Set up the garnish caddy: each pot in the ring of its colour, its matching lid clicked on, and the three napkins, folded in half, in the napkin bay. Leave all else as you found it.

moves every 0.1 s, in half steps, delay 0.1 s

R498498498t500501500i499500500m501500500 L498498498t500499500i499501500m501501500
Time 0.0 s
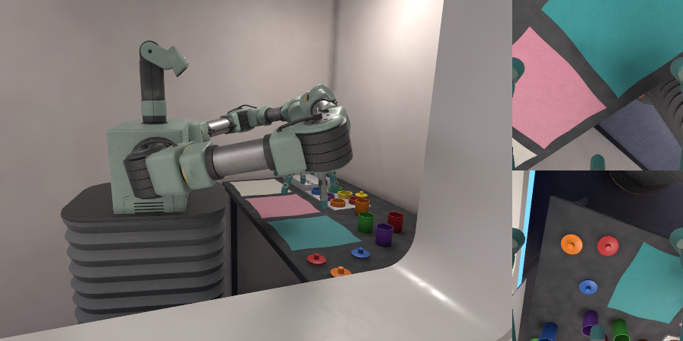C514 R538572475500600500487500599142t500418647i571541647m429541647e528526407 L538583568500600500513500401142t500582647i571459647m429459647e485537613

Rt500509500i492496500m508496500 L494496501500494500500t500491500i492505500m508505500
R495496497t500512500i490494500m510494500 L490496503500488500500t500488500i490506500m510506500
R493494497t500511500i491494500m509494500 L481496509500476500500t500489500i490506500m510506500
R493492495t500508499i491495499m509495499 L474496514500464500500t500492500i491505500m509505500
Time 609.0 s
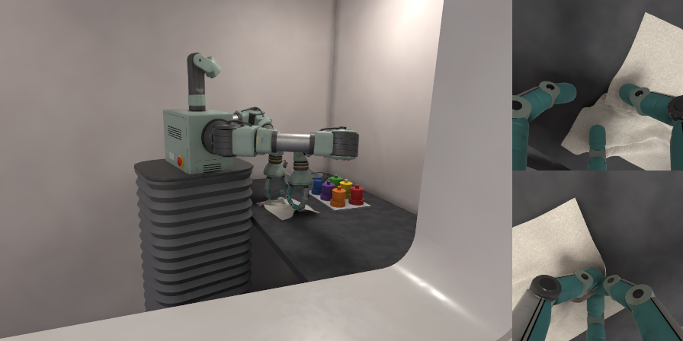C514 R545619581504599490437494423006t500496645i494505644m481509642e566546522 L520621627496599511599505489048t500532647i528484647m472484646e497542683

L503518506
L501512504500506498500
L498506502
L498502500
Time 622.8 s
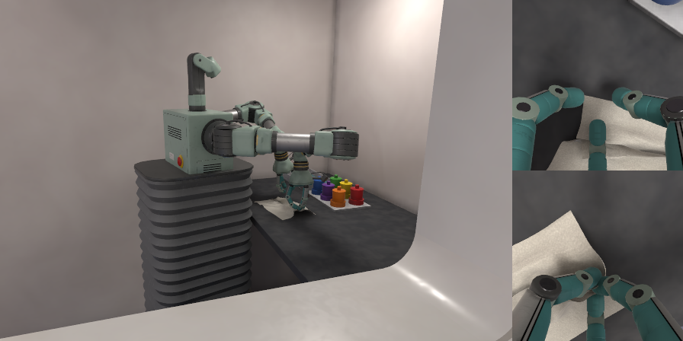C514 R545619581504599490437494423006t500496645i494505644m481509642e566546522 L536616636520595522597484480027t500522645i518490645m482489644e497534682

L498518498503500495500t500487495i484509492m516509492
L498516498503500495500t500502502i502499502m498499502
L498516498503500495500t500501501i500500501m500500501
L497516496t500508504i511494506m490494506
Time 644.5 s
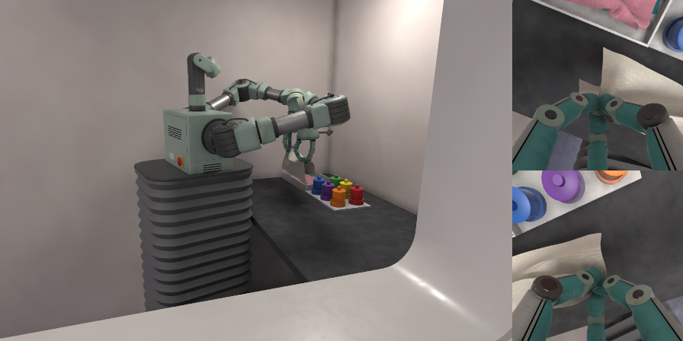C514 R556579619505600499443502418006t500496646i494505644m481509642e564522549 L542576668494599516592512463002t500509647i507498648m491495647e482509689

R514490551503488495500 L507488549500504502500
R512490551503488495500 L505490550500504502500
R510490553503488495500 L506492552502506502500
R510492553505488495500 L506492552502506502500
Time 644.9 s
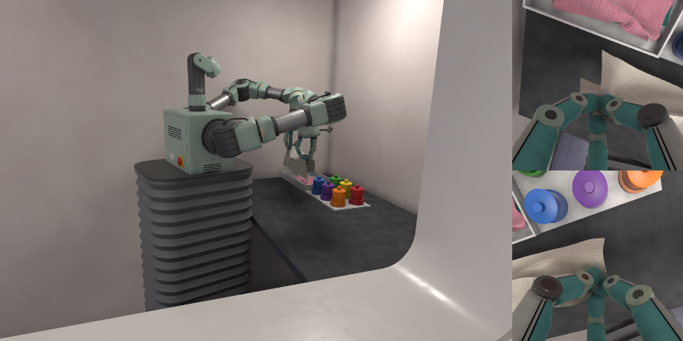C514 R559578627507600501450504414006t500496646i494505644m481509642e563521556 L543575676493599516591513461002t500509647i507498648m491495647e481508690

R508494553505488495500 L506494552502508502500
R506496552505488495500 L504494552503508504500
R504496552503488495500 L504496552505508503500
R504498554503488495500 L502498552504508501500
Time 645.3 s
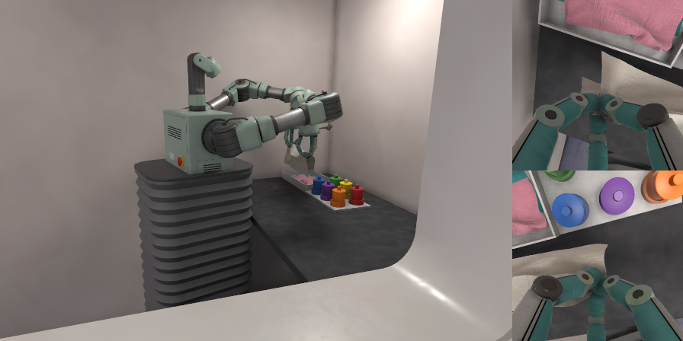C514 R561577636509599504456508411006t500496646i494505644m481509642e561520563 L545574685492598517589515457002t500509647i507498648m491495647e481509691

R502498552503490495500 L502500552504510501500
R500500553503490495500 L502500554504510501500
R500498553505490495500 L502502554506510501500
R500500553505490495500 L502502552506510501500
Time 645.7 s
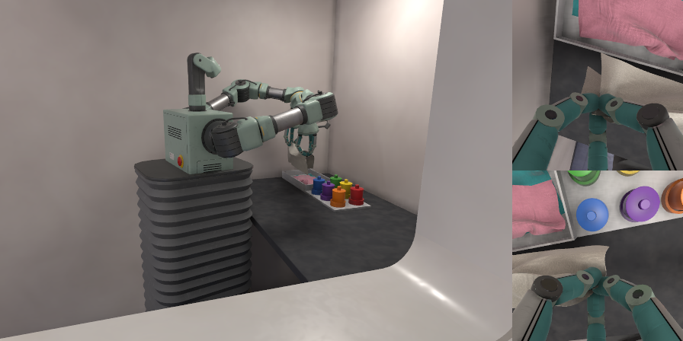C514 R561577646511599506461510408006t500496646i494505644m481509642e558520570 L546574694492598520587517453002t500509647i507498648m491495647e480509692

R500500553505490495500 L502502552507510503500
R500500553503490493500 L502500552505512503500
R500500553503490493500 L502500552505512503500
R499500551503490493500 L500500553504512501500
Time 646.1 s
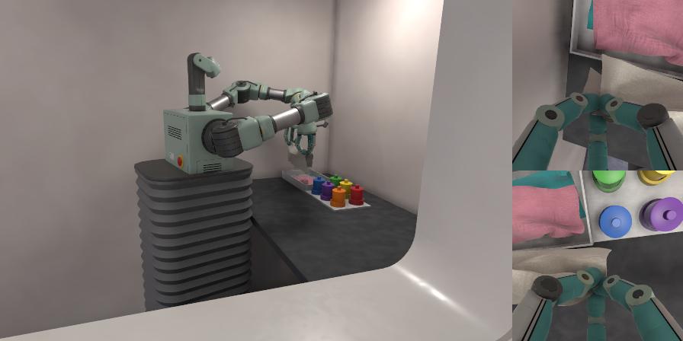C514 R562578655514599509467513407006t500496646i494505644m481509642e556521578 L547575704491597523583520448002t500509647i507498648m491495647e480511692

R499500551503490495500m517492492 L500502553506510501500
R499498547503490495500 L501500548506510501500
R500498542503490495500 L500500542505508503500
R499498535503492495500 L501500534505506503500
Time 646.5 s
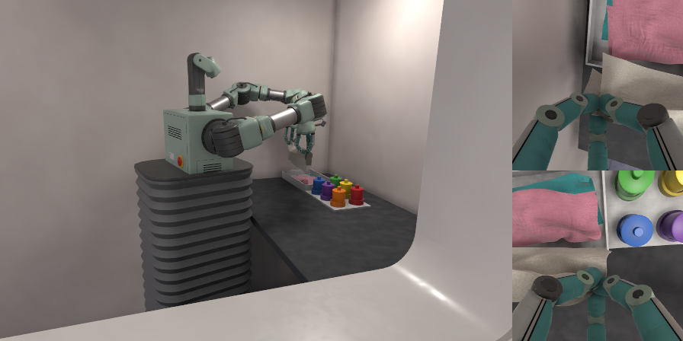C514 R562578664516598511473515405006t500496646i494505644m481509642e552522585 L547576713492596526580522444002t500509647i507498648m491495647e481512693

R500498528503494495500 L500500528502506502500
R499498520 L501498520
R498498514502496498500 L498498514502504500500
R499498508
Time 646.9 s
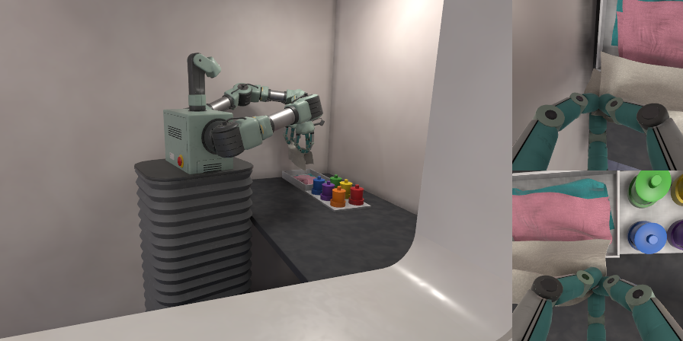C514 R562578669518598513476517404006t500496646i494505644m481509642e549523590 L548576718492596527578523442002t500509647i507498648m491495647e482514693

hold
hold
hold
hold
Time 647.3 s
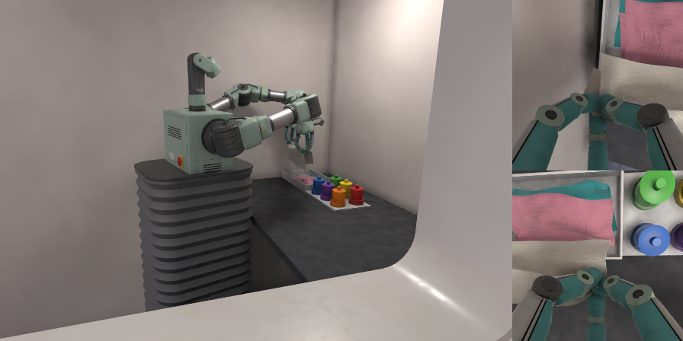C514 R563578670518598513477517404006t500496646i494505644m481509642e548523591 L548576719492596528577524441002t500509647i507498648m491495647e482514693

hold
hold
R499496492 L499496494
L499496492
R499496492
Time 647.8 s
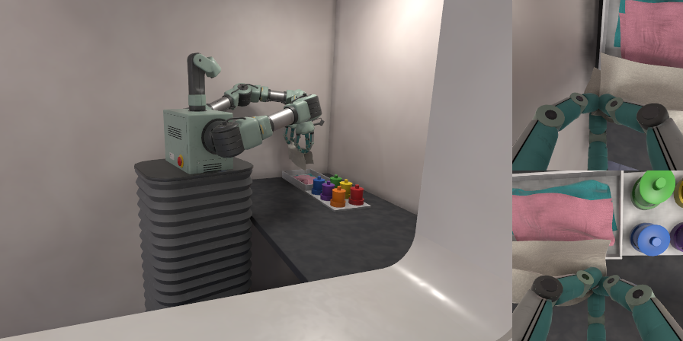C514 R563578670518598513477517404006t500496646i494505644m481509642e548523591 L548576719492596528577524441002t500509647i507498648m491495647e482514693

hold
hold
hold
R502498498 L500498498
R506498497500500498500 L504498499
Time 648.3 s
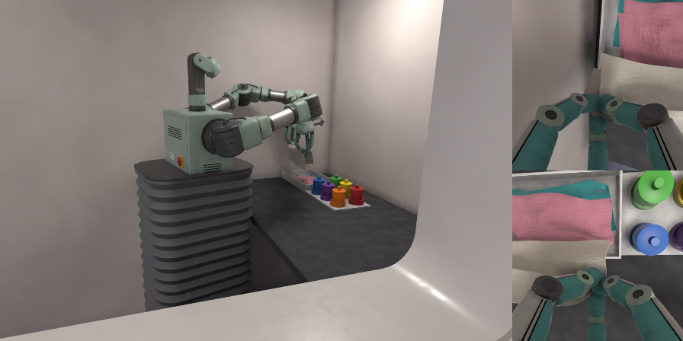C514 R563578669518598513477517404006t500496646i494505644m481509642e548523591 L548576718492596528577524441002t500509647i507498648m491495647e482514693

R510500499 L508500499502502498500
R514500500501500496500 L512502500501502494500
R520500501501500494500 L516502502503502492500
R525500502501500492500 L521502505503502492500
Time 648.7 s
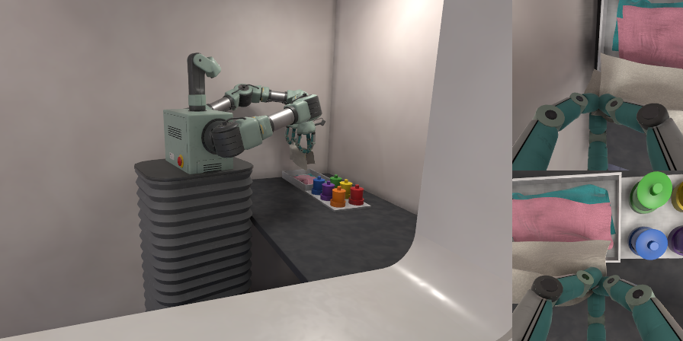C514 R565579670519597513477517404006t500496646i494505644m481509642e548523591 L550576719494596529577523441002t500509647i507498648m491495647e483515692

R529502504501500492500 L527502506502504490500
R533502505501500490500 L531504507502506488500
R535504505501500490500 L531506507504506487500
R537504505501500490500 L532506509504504487500
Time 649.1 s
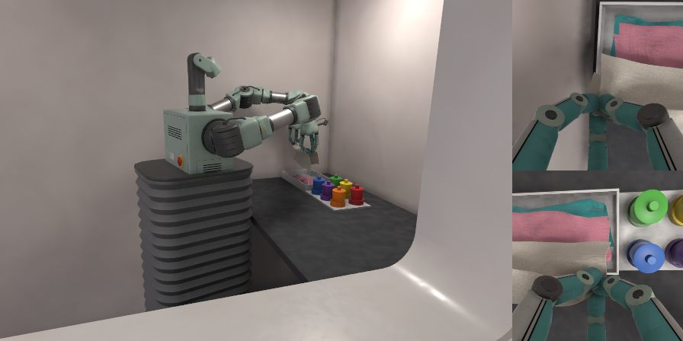C514 R570579671524596513478518404006t500496646i494505644m481509642e547523592 L555577720500595530577519439002t500509647i507498648m491495647e484517692

R537506505501500490500 L531506507504504485500
R537506505502498488500 L533508507504504485500
R535508505502498488500 L533510507504504485500
R535508505502498488500 L533510507504504485500
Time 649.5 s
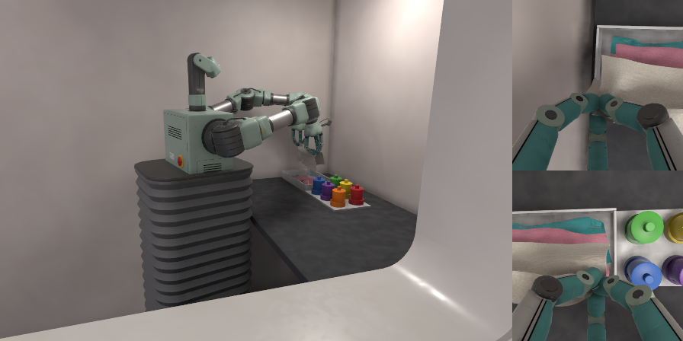C514 R577581672529595513479520404006t500496646i494505644m481509643e546525594 L561579722508595531577514438002t500509647i507498648m491495647e485519692

R535510505501500490500 L531510507504504485500
R535510505501500490500 L531514507504506487500
R535512505501500490500 L531514507504506487500
R533512505501500490500 L531516507504504487500
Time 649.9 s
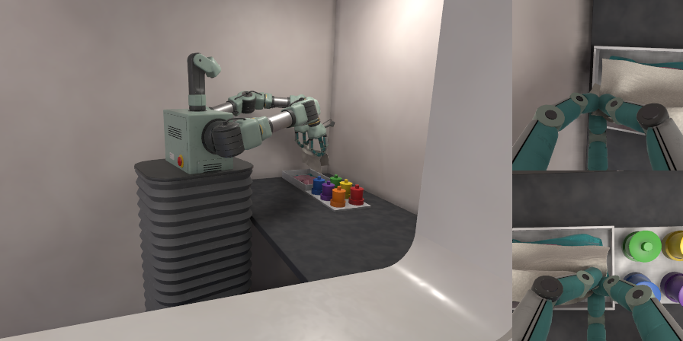C514 R583583674535593514481521404006t500496646i494505644m481509643e546527596 L567581724516593533576509436002t500509647i506498648m491495647e487523691

R533514503501500490500 L529516506502504486500
R531514504501500490500 L527516506502504486500
R529512502501498490500 L525516506502504488500
R525512502501498490500 L523514505504504489500
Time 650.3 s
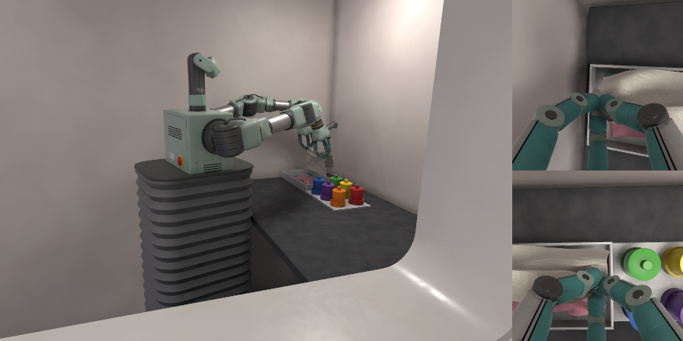C514 R589585675540591513482522404006t500496646i493505644m481509643e544530599 L573584726524591533575504434002t500509647i506498648m491495647e489527691

R522510501 L521510503504504489500
R518508499501500494500 L516508502
R514504498 L510506501501502494500
R508502497501500496500 L508504499501502496500
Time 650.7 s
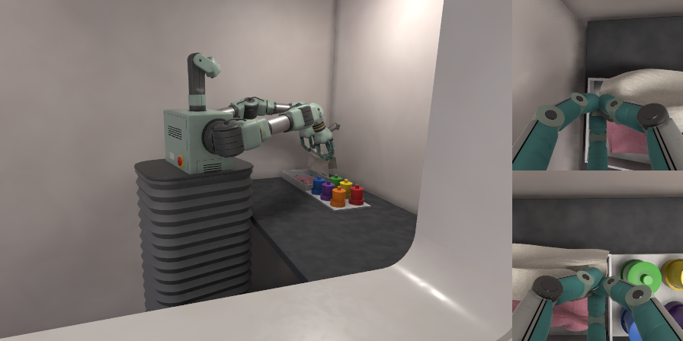C514 R593587676544589514483523404006t500497646i493505644m481509643e543533601 L577587727529589534574502433002t500509647i506498648m491495647e490530690

hold
R499500496
hold
hold
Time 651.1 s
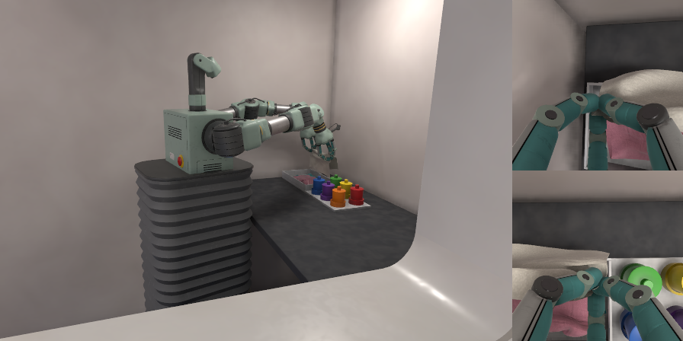C514 R594588677545588514484523404006t500497646i493505644m481509643e543534601 L578587728531589535574501432002t500509647i506498648m491495647e491531690

hold
hold
hold
hold
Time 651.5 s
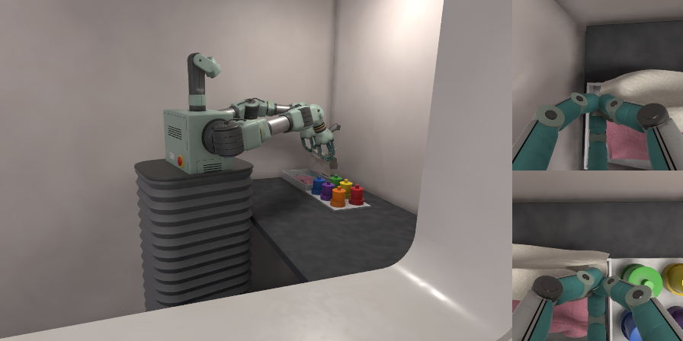C514 R594588677545588514484524404006t500497646i493505644m481509643e542534601 L578587728531589535574501432002t500509647i506498648m491495647e491532690

hold
R497496492 L493496495
hold
R497496492 L493496495
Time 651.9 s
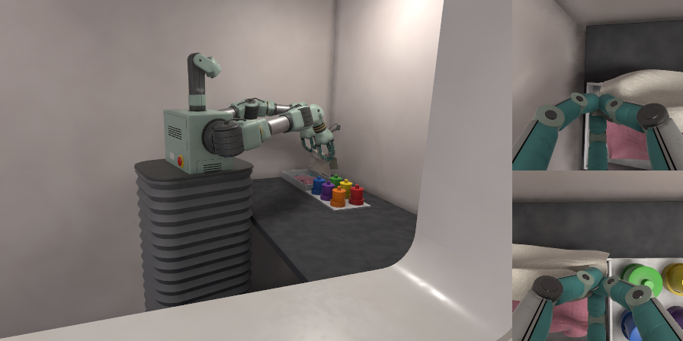C514 R594588677545588514484524404006t500497646i493505644m481509643e542534601 L578588728531589535574501432002t500509647i506498648m491495647e491532690

hold
hold
hold
hold
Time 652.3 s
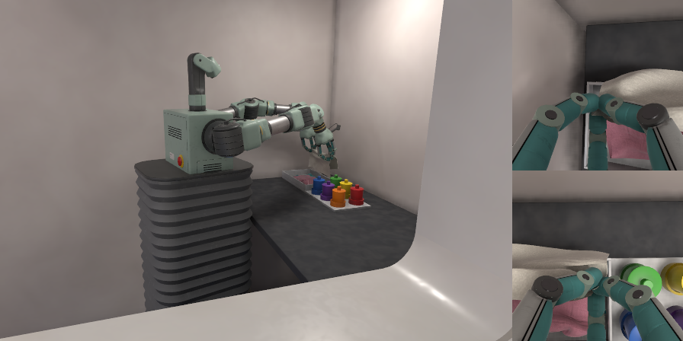C514 R594588676545588514484524404006t500497646i493505644m481509643e543534601 L578587727531589535574501432002t500509647i506498648m491495647e490531690

hold
hold
hold
hold
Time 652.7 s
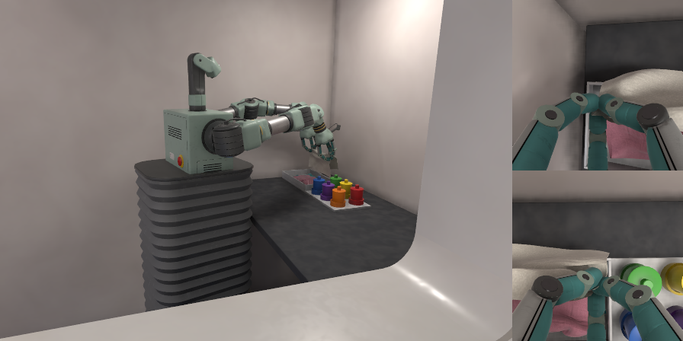C514 R594588676545588514484524404006t500497646i493505644m481509643e543534601 L578587727531589535574501432002t500509647i506498648m491495647e490531690

hold
R499500494 L497498496
R501502496 L500502498500500498500
R504506497502498500500 L504506497
R506508501504498499500 L506508499
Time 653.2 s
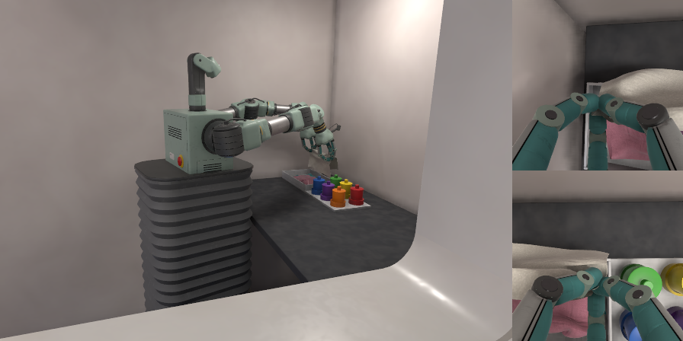C514 R595588676545588514484524404006t500497646i493505644m481509643e543534601 L578588728531589534574500432002t500509647i506498648m491495647e490532690

R508514501506498499500 L508512501501500496500
R508518501506498497500 L508516501
R506522499506498497500 L504522499503500495500
R500524498 L502524498501500496500
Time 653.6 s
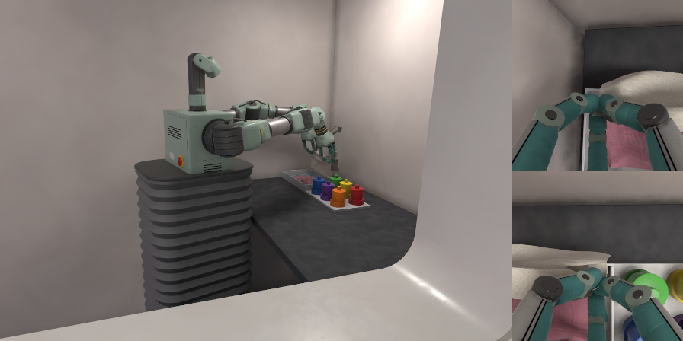C514 R596591678545588517485526405006t500497646i493505644m481509643e543536601 L580591729532588535574499433002t500509647i506498648m491495647e492534688

R495526497 L495526497
R491526493502500498500 L491526495
R489524492 L487526494
R486524490 L485524492
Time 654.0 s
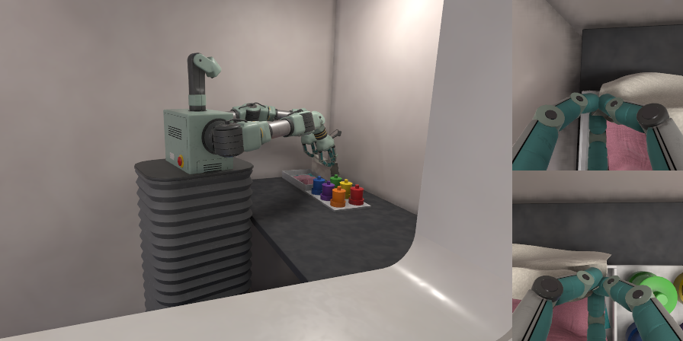C514 R596596678546587518485527405006t500497646i493505644m481509643e544539601 L580595729534587535574498433002t500509647i506498648m491495647e492537689

R486522490500500500500 L482522490
R484522490500500502500 L482522490500500502500
R482522490 L480522491501500504500
R482520488499500504500 L482522490
